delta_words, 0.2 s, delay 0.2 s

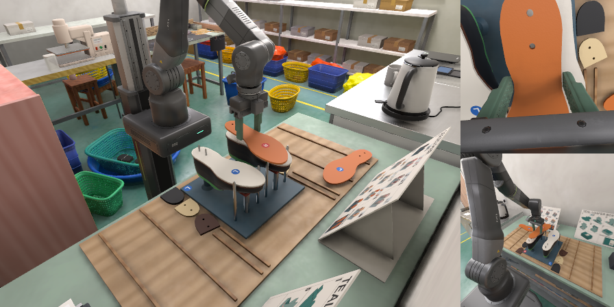R 41 445 769, -1 100 0, 77 1 64, 62. Base. Camera 650, -2 56 83, 100 3 0

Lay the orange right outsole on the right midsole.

R right 10 down 5 away 33 ccw 5 close 4 B500500500
